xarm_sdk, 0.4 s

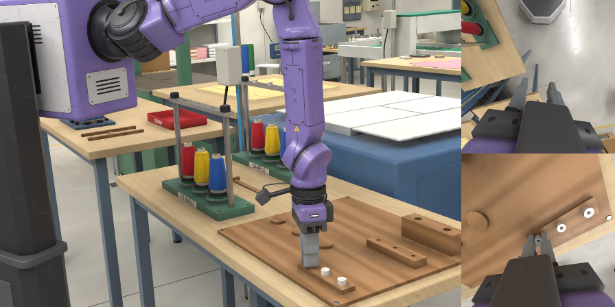R 190 -537 25, 0 0 -100, -75 -67 0, 14. L 360 330 361, 0 0 -100, -58 81 0, 41. Base. Camera -784 -1088 534, 77 58 -25, 59 -81 -6
right.set_servo_cartesian([189.7, -537.4, 25.1, -179.8, 0.2, -48.2])
right.set_gripper_position(126)
left.set_servo_cartesian([359.6, 330.2, 361.0, -179.8, 0.1, -144.4])
left.set_gripper_position(371)
base.move(0.0, 0.0, 0.0)

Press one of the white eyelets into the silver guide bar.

right.set_servo_cartesian([194.8, -533.6, 49.7, -179.7, 0.1, -46.7])
right.set_gripper_position(0)
left.set_servo_cartesian([359.7, 330.1, 361.0, -179.8, 0.1, -144.4])
base.move(-0.2, 0.0, 0.0)
